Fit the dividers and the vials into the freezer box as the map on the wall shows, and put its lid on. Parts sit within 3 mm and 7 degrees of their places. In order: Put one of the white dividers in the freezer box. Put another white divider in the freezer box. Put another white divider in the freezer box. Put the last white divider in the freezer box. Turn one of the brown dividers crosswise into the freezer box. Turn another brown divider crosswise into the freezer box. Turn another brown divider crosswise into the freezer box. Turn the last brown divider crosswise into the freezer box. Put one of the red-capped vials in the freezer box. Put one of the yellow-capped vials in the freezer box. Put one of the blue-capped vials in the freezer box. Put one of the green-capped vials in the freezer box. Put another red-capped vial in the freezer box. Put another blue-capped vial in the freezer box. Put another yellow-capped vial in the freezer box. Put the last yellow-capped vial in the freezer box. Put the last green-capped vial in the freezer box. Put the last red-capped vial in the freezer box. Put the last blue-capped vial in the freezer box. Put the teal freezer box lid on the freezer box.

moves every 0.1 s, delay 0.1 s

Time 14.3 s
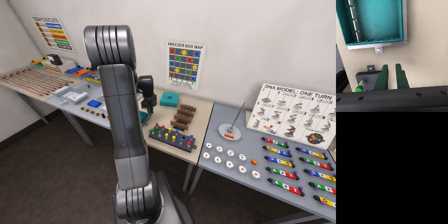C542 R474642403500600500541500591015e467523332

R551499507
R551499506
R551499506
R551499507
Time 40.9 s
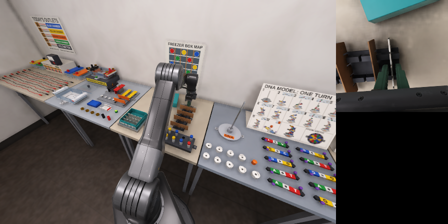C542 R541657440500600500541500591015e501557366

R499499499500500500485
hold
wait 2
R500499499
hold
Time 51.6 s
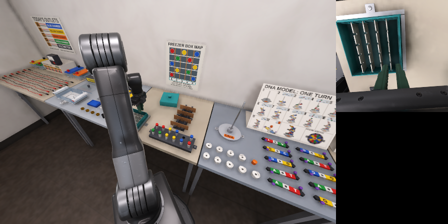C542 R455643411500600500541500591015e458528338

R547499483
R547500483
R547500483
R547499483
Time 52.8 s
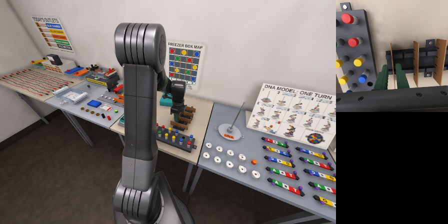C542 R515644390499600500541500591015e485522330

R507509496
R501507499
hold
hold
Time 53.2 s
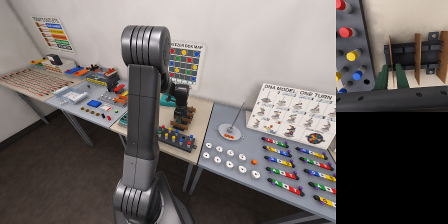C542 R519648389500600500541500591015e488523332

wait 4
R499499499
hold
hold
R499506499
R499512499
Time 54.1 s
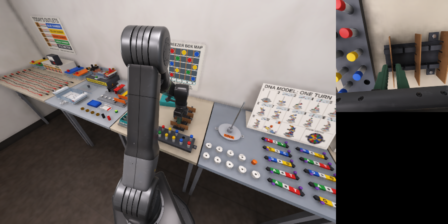C542 R518648389500600500541500591015e488523332

R499513500
R499511499
R499507499
hold
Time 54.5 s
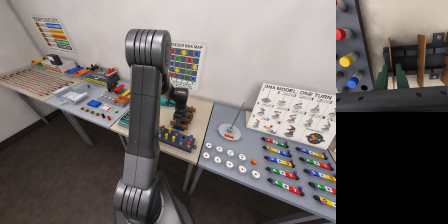C542 R518654389500600500541500591015e488525335

hold
R499499499500500500485
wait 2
R500499499
hold
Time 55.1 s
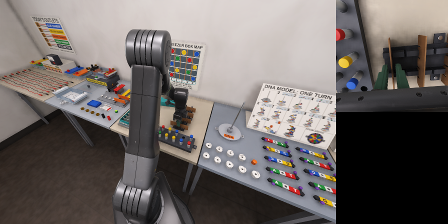C542 R518654389500600500541500591009e488526336

hold
R499498499
R499493499
R499487499
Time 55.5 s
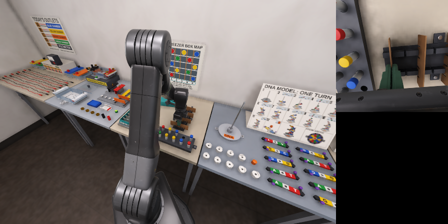C542 R518653389500600500541500591001e488526336

R500478499
R498471499500501500500
R489470501501506500500
R478474504501513500500
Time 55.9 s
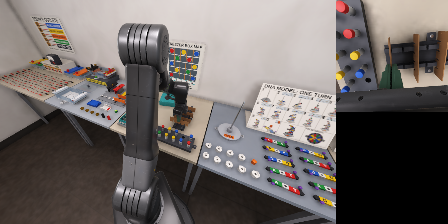C542 R517643389500600500543500590001e487522330

R470483506500517500500
R466491507499518500500
R464496508500518500500
R464498508500518500500
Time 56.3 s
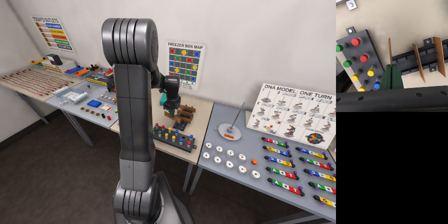C542 R506637392500600500561500579001e481519325

R464499507500518501500
R464500508500518501500
R464500508500518500500
R464499508501518500500
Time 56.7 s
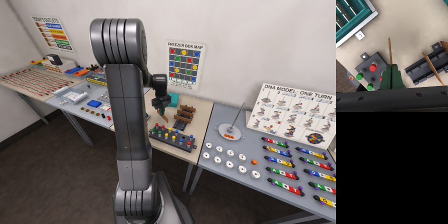C542 R488637396500600500583500556001e475519326

R464499507501518501500
R464499507500518501500
R465500508500518500500
R465500508500518500500
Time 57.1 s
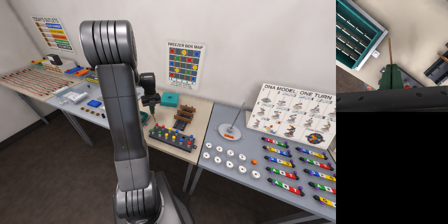C542 R474637399500600500594500535001e469520327

R464499507500518501500
R464499507500518501500
R465499507500518500500
R465500508501518500500
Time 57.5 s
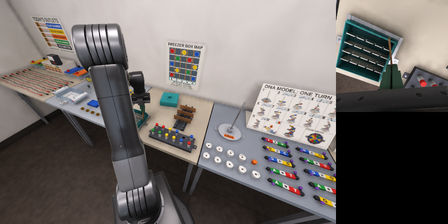C542 R457637404500600500600500504001e462522329

R465500507501518501500
R465500507500518501500
R465501507500517500500
R467503507500516500500
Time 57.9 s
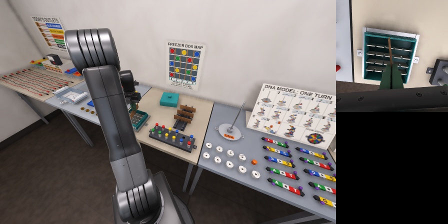C542 R443637407500600500598500480001e455525332

R474505505500514501500
R483507503500511501500
R492507501
R498507500
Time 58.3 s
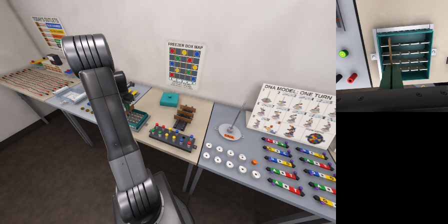C542 R431640409500600500591500459001e450528335

R500505500501500500500
hold
R501499499
hold
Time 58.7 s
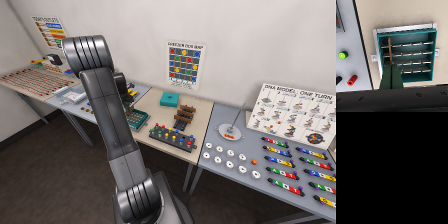C542 R431642410500600500591500459001e449529336

hold
hold
hold
R501499499
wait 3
R501500500
R501501500
R501502500
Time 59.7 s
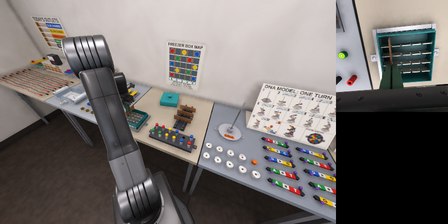C542 R431642410500600501591500459001e449529336

R501504499
R501505499
R500505499
R500504500
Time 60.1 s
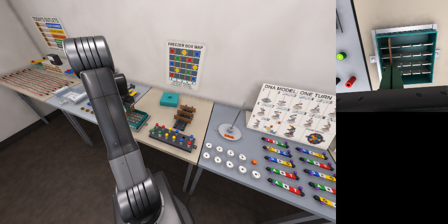C542 R432644410500600500591500459001e449530337

R500504500
R500505499
R501505499
R501505499
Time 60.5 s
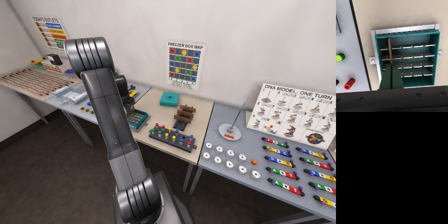C542 R431646410500600501591500459001e448530338

R500505499
R500505499
R500504499
R500504500
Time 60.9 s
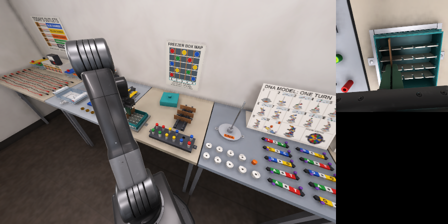C542 R431648410500600500591500459001e447531339

R500505500
R501505499
R501505499
R500505499
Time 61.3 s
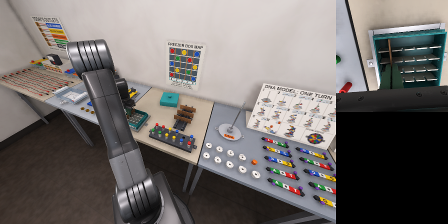C542 R432651410500600500591500459001e447532340

R500505499
R500504499
R500506499
R500499499500500500500
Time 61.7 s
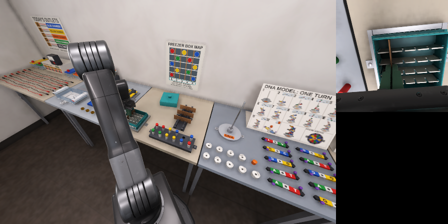C542 R431653410500600500591500459001e446533342

hold
hold
hold
hold
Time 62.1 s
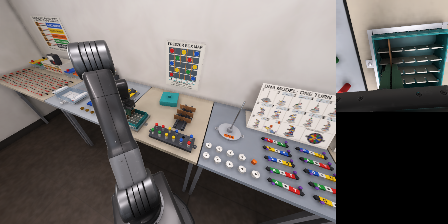C542 R431653410500600500591500459001e447533341

hold
R501499499500500500514
hold
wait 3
R500493499
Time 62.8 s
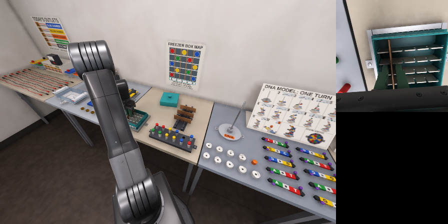C542 R432652410500600500591500459015e447533341

R500484499
R509479499500504500500
R521478498500510500500
R531483497500515500500
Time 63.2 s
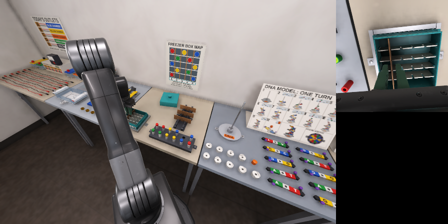C542 R432648410500600500591500458015e449531339

R536491496500518500500
R538497497500518500500
R538498497500518500500
R538499496500518500500
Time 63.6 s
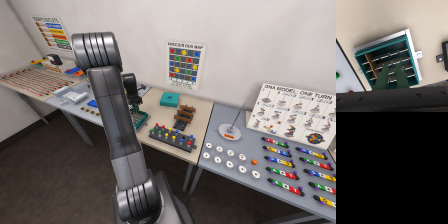C542 R448642409500600500576500436015e456527336

R538500496500518500500
R538500497500518499500
R538499497500518499500
R538499497500518500500
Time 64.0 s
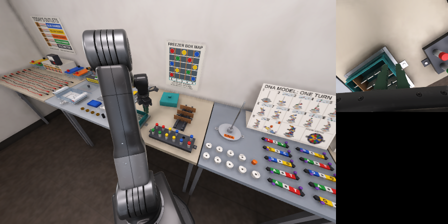C542 R465642408500600500556500417015e464525336

R538499496500518500500
R538500496500517499500
R538500496500517499500
R538499496501518500500
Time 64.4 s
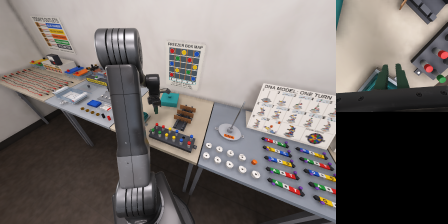C542 R481642407500600500531500405015e471525336

R538499496501518500500
R538499496500518500500
R538499497500518500500
R538500497500518499500
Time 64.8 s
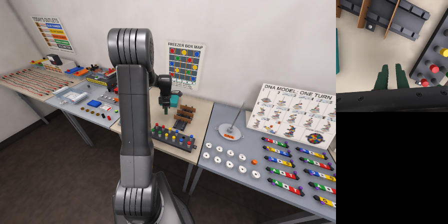C542 R498642406499600500504500400015e478525336

R538500496500518499500
R537501496500518500500
R536503496500517500500
R529506497500514499500
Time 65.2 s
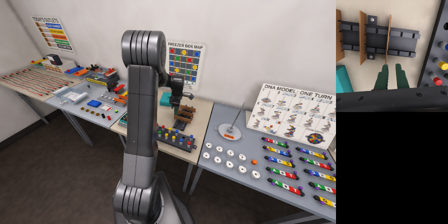C542 R515643404499600500476500403015e486526338

R520507498500511499500
R511508498500507500500
R504509499
R500506499
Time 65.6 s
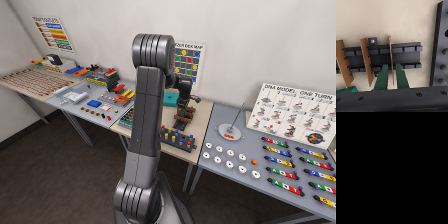C542 R525646404500600500460500409015e491529340

hold
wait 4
R499499499
hold
R499499499
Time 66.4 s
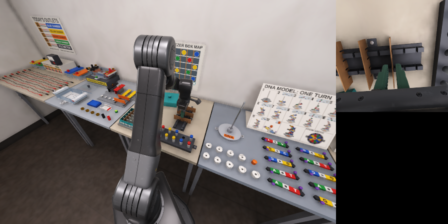C542 R525648404500600500459500409015e491529341

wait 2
R499505499
R498511499
R499513499
R499512499
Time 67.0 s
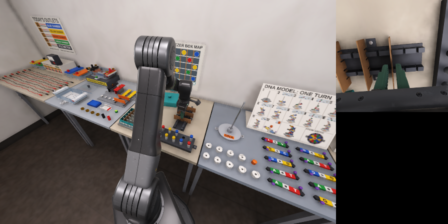C542 R525650404500600500459500409015e491530342

R500507499
hold
hold
R499499499500500499485
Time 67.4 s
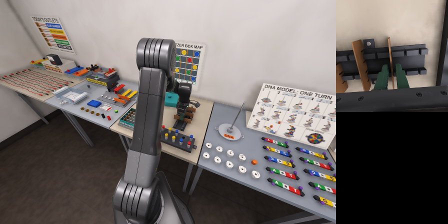C542 R525654404500600500459500409015e492532344

hold
hold
hold
R500498499
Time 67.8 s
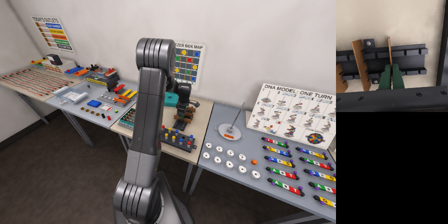C542 R525654404500600500459500409002e492532344

R500493499
R500487499
R499477499
R497470499501499500500
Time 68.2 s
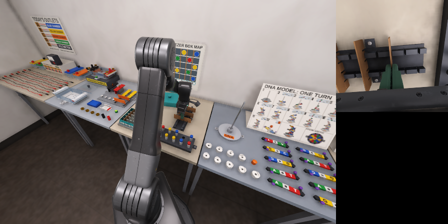C542 R525651404500600500459500409001e491531343

R489470499500494500500
R478475499500487500500
R470483500500484500500
R466491500500483500500
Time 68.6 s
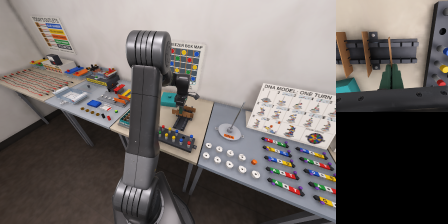C542 R520639404500600500469501405001e487526336

R464496501500482500500
R464498501500482501500
R464499500500482501500
R464499500500482500500
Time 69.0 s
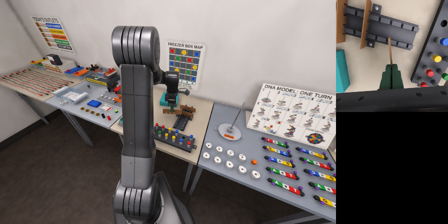C542 R505637405500600500495500400001e481523333

R463499501500482500500
R463499501500482500500
R464500500500482500500
R464500500500482500500
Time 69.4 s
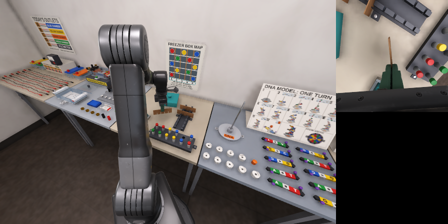C542 R489637405500600500523500403001e474523332

R464499500500483500500
R464499500500483501500
R465499501500482501500
R465499501500482500500
